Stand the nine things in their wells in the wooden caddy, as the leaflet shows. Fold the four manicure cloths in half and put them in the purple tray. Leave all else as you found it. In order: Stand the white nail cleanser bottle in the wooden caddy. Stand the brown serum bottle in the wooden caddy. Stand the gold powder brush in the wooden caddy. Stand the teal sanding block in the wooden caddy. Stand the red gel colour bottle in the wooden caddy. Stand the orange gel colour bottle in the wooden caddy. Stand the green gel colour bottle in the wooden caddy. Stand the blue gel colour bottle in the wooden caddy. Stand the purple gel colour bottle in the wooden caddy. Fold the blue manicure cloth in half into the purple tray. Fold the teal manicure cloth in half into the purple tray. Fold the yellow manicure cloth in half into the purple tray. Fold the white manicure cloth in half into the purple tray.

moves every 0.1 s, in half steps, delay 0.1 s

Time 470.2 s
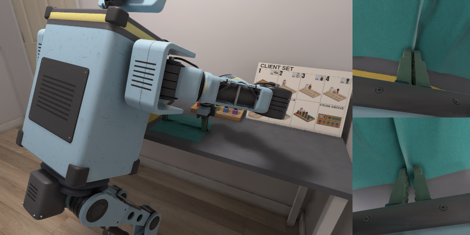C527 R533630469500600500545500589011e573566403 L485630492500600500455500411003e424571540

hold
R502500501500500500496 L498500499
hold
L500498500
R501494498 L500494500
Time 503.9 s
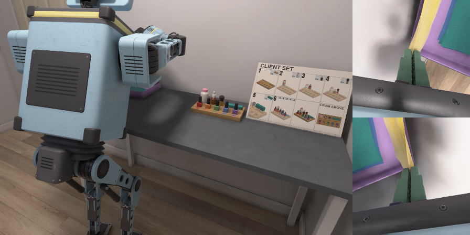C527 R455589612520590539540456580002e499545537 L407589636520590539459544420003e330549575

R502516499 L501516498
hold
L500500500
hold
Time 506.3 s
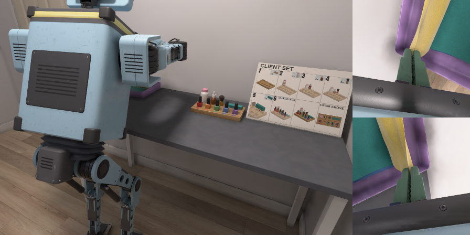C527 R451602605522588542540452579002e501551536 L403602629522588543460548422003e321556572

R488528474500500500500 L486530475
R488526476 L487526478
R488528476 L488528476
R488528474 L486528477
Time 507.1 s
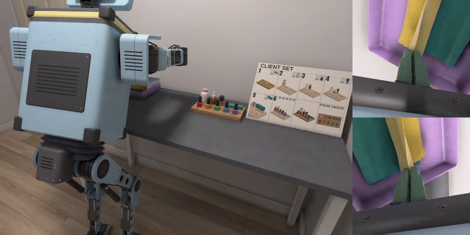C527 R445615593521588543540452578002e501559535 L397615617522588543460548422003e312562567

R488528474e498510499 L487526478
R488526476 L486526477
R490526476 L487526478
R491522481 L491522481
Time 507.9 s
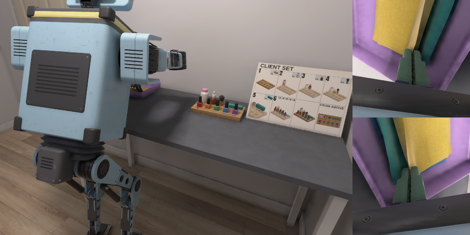C527 R441623585522588543539452578002e500564534 L393623609522588543460548422003e308565564

R502498501500500500516 L499500502499500502516
R503498503 L501498504
R503496505 L503498505
R503496505 L503496503
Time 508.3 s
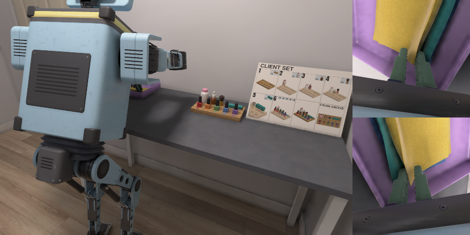C527 R441623586522588543540452578018e501563534 L393623610521588542460548422019e308565564

R501496502 L502494501
R500494500 L500492500
R497488497 L499490498
R496484493 L498486493
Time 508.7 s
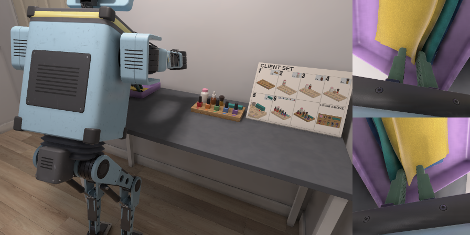C527 R442622586522588543539452578018e501563534 L393622610521588542460548422019e308564564

R494482490 L496480491
R494480490 L494478490
R494474490 L494476490e490482499
R496470491 L494472490
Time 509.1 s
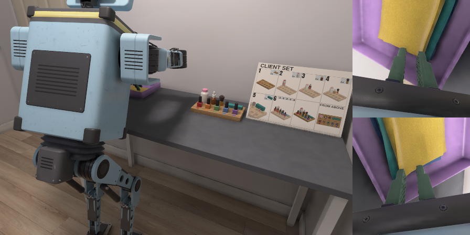C527 R440618584521588543540452578018e501561535 L393618608521588543460548422019e306562564

R501468490493500502500 L492466492495500503500
R503464488488500507500 L489464495488500505500
R506460485483500508500e513474497 L486460498483500508500
R507454483481500509500 L484454498481500509500
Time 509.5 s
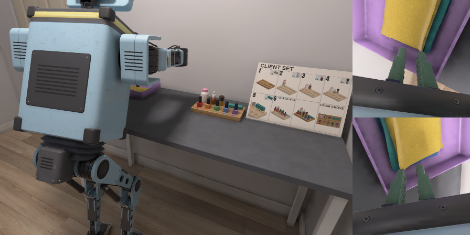C527 R440611582519590539541457580018e502558534 L391611607520590539459544420019e306559564

R506452485481500509500 L483452495480500511500
R506454485481500509500 L485454496480500511500
R506460487483500508500 L488460497483500508500
R505470491486500506500 L488468497486500506500
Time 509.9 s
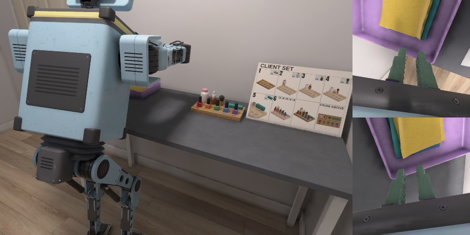C527 R442600578512596524543473586018e506552533 L387600606512596524456527414019e308551566

R504484495 L492482498
hold
hold
hold
B497502501
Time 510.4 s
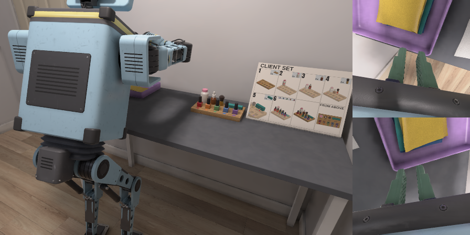C527 R443597577510598519544478587018e506551533 L386597606510598519456522413019e309550567

B488508503
B476517506
B465524509
B460527510
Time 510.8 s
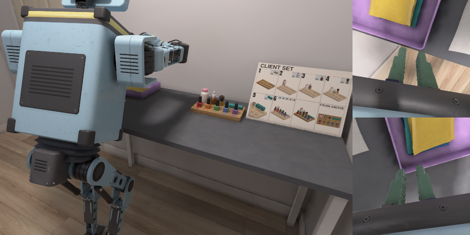C527 R435597573509598519543479588018e501551530 L378597601509598519457521412019e303550562

B461527510
B467523509
B477516506
B489507503
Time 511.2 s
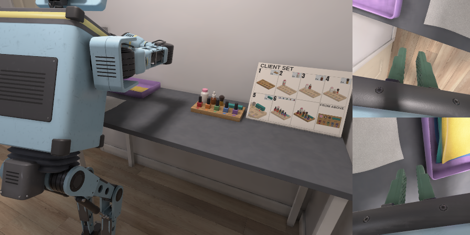C527 R416597560509598520540478589018e483551520 L358596586509598520460522411019e284550546

R505502504
hold
hold
hold
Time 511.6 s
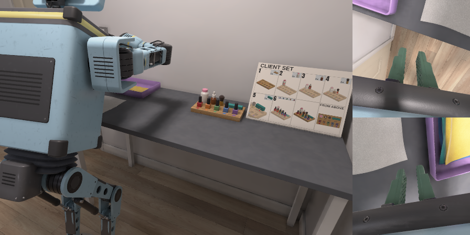C527 R415597560509598520540478589018e481551518 L357597586509598520460522411019e282550543

hold
hold
hold
hold
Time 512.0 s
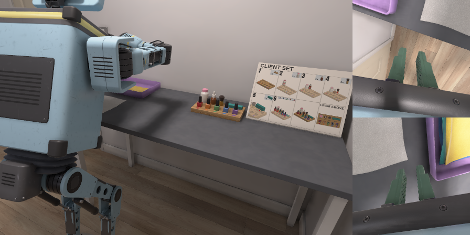C527 R415597559509598520540478589018e481551519 L357597586509598520460522411019e282550543

hold
R498508479496500501528 L495508482496500501528
R496516455491502504500 L490516460491502504500
R491524433488504507500 L485524440488502507500
R489528418483504508500 L480528428485502508500
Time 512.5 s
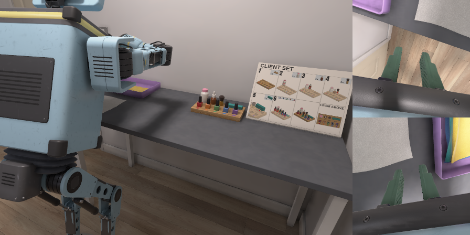C527 R414599553507599516541483590041e482555517 L355599580507599516459517411045e279552542

R489532412481502507500 L480532422483502508500
R488530416483502508500 L481532424481502507500
R491524433486502506500 L485524442486502506500
R494516453490502506500e508512494 L488516459490502506500e493500494
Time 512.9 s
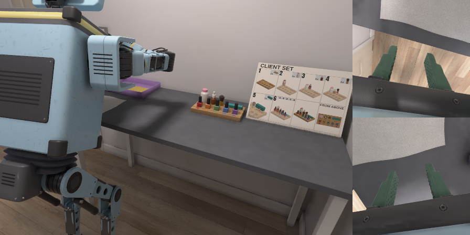C527 R412605537502600505543495590046e485560515 L352605565502600505457506410047e277554539

R496508476 L495508480
L500502494
R500500500498500499500 L501500498498500499500
hold
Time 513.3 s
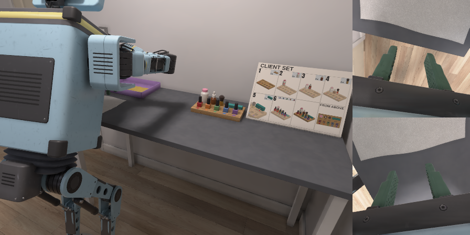C527 R411607530500600501544499590046e486562514 L350607559500600501456501410047e276554539

R500500500
R500502500 L500502500
R497512503 L504512499
R493524504 L510524494
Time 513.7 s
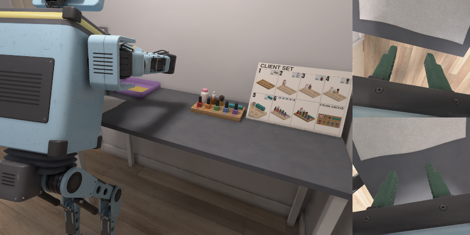C527 R411608531500600500544500590046e486563514 L350608559500600500456500410047e276554539

R488536507 L517536492
R485542510 L519544491500502500500
R485546510 L522548489
R487548509 L522548489
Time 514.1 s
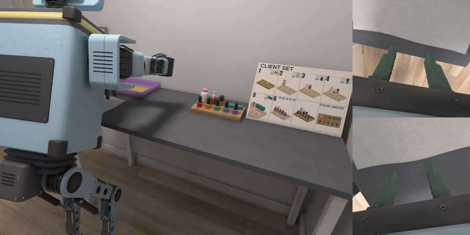C527 R408617532500600500544500590046e483567515 L355617557500600500455500411047e279559540

R488548507 L519548491
R490548506 L515548492
R495538505 L507540496
R498526501 L502528499e504506501
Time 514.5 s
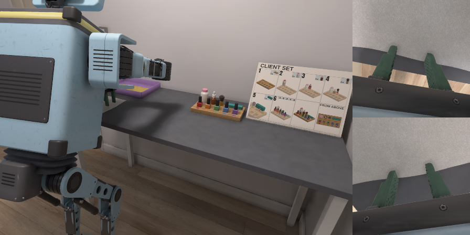C527 R406627534500600500544500590046e480573514 L358627556500600500455500410047e282564541

R500514500 L500516500
R500508500 L500508500
R500506500
R500506500 L500504500
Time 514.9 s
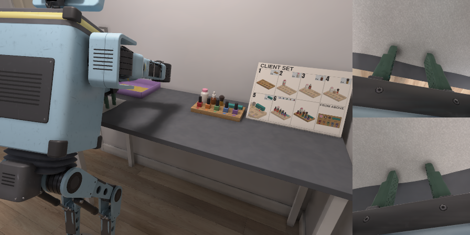C527 R406629534500600500544500590046e480574514 L358630556500600500455500411047e282565541

L500504500
R500502500 L500504500
hold
R500504500 L500502500
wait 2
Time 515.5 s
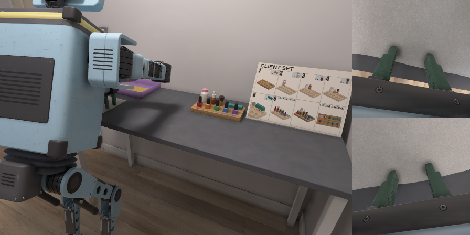C527 R406630534500600500544500590046e480574514 L358630556500600500455500411046e282565541

R500504500500502500497 L500502500500500500497
hold
L500502500500500500497
hold
L499502502500500500497
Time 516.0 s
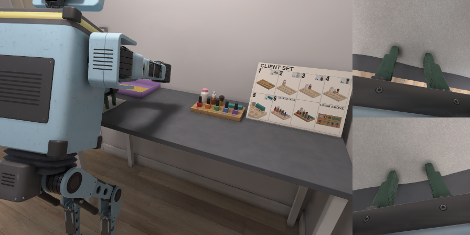C527 R406630534500600500545500589046e480574514 L358630555500600500455500411042e282565541

R500504500500500500497
L499502502500500500497
R500504500500500500497
L500502500502500501497
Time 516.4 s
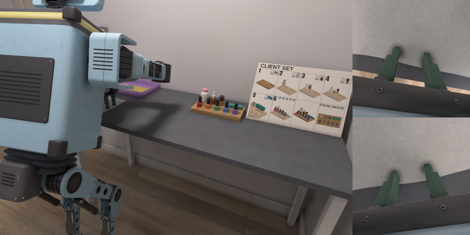C527 R406630534500600500545500589042e480574514 L358630556500600500455500411037e283565541

R500504500500500500497
L500502500500500500497
R500504500500500500497
L499502502501500498497
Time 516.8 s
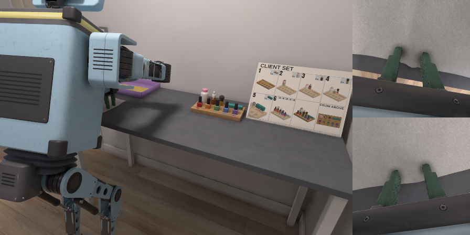C527 R406630534500600500545500589037e480574514 L358630555500600500455500411032e283565541

R500504500500500500497
L499502502500500500497
R502504501500500500497
L499502502500500500497
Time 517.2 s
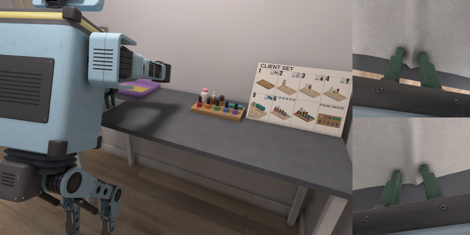C527 R406630534500600500545500589033e480574514 L358630555500600500455500411027e282565541

R500504500500500500497
L500502500500500500497
R502504501500500500497
L502502501500500500497
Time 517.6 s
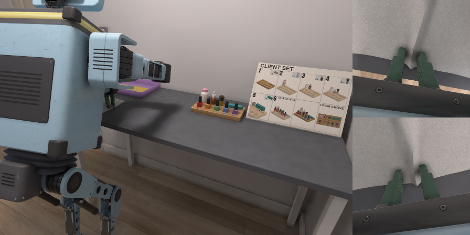C527 R406630534500600500545500590026e480574514 L358630555500600500455500410021e282565541

R500504500500500500497
L499502502500500500497
R500504500500500500497
L500502500500500500497
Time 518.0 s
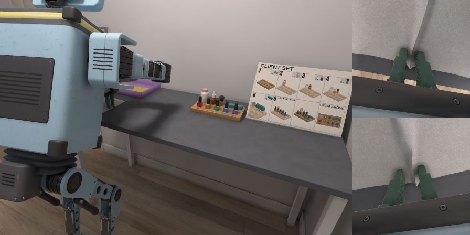C527 R406630534500600500544500590023e480574514 L358630555500600500455500411016e283565541

R502504501498500499497
L500502500500500500497
R500504500500500500497
L499502502500500500497
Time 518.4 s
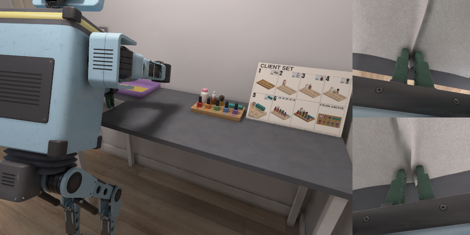C527 R406630534500600500544500590018e480574514 L358630555500600500455500410011e283565541

R500504500500500500497
L500502500500500500497
R500504500500500500497
hold
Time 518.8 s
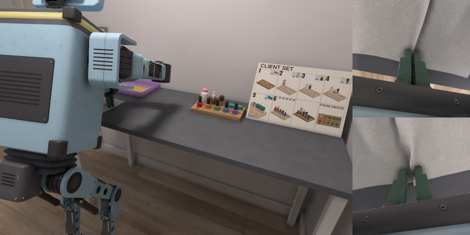C527 R406630534500600500544500590014e480574514 L358630555500600500455500410003e283565541

R500504500500500500497
hold
R501504498500500500497 L500502500501500498507
hold
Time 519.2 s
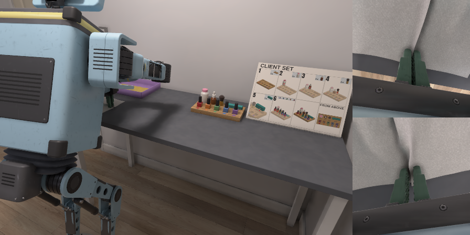C527 R406630534500600501545499590004e480574514 L358630555500600500455500411003e282565541

R501504498498500499497 L499502502500500500500
hold
hold
hold
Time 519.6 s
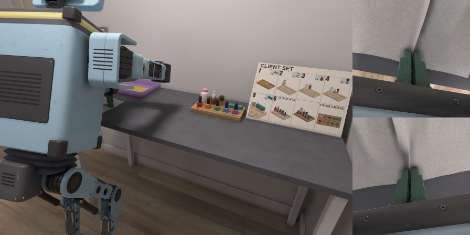C527 R406630534500600500545500589002e480574514 L358630555500600500455500411003e282565541

hold
R501504496499500502507
hold
hold
R501502498
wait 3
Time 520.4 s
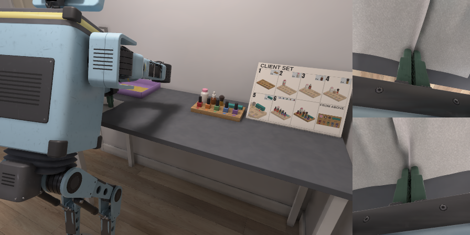C527 R406630534500600500545500589003e481574513 L358630555500600500455500411003e282565541

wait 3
R501500498498500499492 L500498500500500500492
R501496498 L500496500
R500488500 L499488502
R500480500 L499480502
R500472500e500478506 L500470500
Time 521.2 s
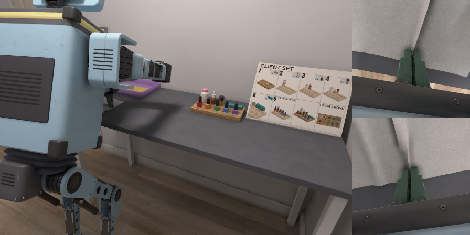C527 R406629534500600499545501589002e480574514 L358629556500600500455500411003e282565541

R500462500 L500462500
R500454500 L500454500
R500450500501500498500 L501448498
R500444500 L502442501
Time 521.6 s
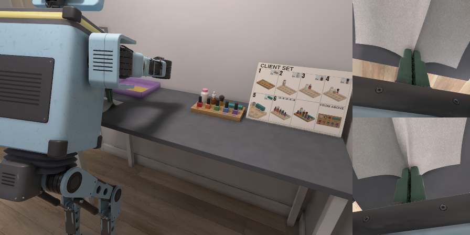C527 R406619534500600500545500589002e481568516 L358619555500600500455500411003e282560542

R500442500 L500442500
R500440500 L500440500
R500438500 L500438500
R500436500e500454508 L502436501e501466504
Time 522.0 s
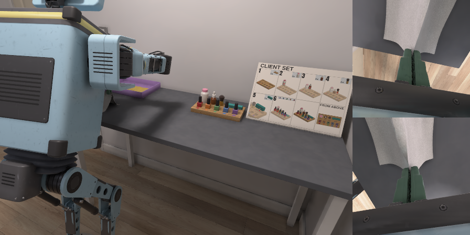C527 R406608534500600500545500590002e480563517 L358608556500600500455500411003e281556542

R502438501e504436507 L502438501e503464505
R502442501e503440505 L500442500
R500446500e499456504 L500446500
R499452502e499456502 L500450500
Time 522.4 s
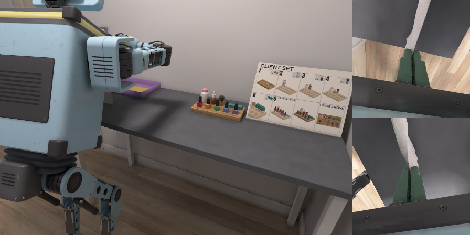C527 R406593534500600500544500590002e480549519 L358593556500600500455500411003e282547543

R500460500e500450500 L500458500
R500466500e501458498 L500466500
R500474500e498480499 L500474500
R500484500 L500486500
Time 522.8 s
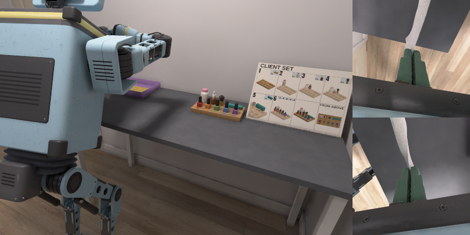C527 R406585534500600500544500590002e480542519 L358585555500600500455500411003e283544544

L500496500
hold
hold
hold
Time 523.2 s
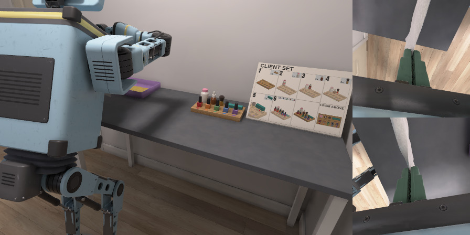C527 R406583534500600500544500590002e480541519 L358583556500600500455500411003e283543544

hold
B505497499
B516490498
B529481496
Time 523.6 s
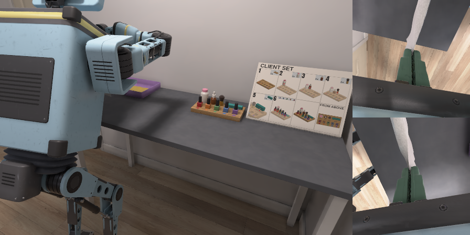C527 R406583534500600500545500590002e481541519 L358583556500600500455500411003e284543545

R508504508 B539475494
B543472493
B539474494
B530480496
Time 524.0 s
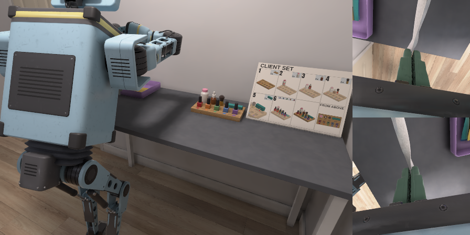C527 R421583547500600500546500589002e495541530 L374583569500600500454500411003e299543559

B518489498
hold
hold
hold
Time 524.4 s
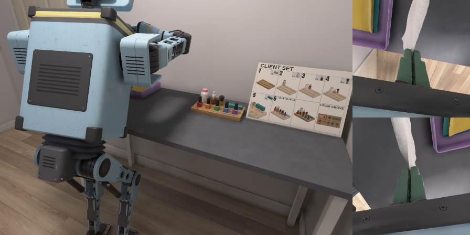C527 R430583554500600500547500588002e504541536 L383583577499600500453500412003e307543567

hold
hold
hold
hold
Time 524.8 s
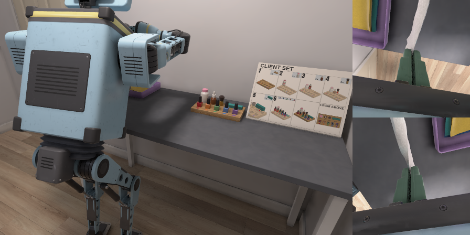C527 R429583553500600500547500588002e503541536 L382583576500600500453500412003e307543566

hold
hold
hold
hold
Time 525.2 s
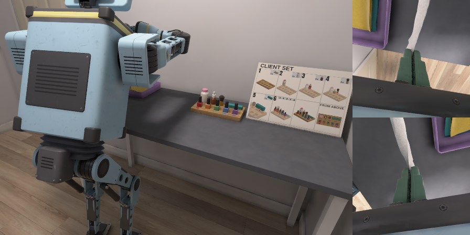C527 R429583553500600500547500588002e503541536 L382583576500600500453500412003e307543566

hold
hold
hold
hold
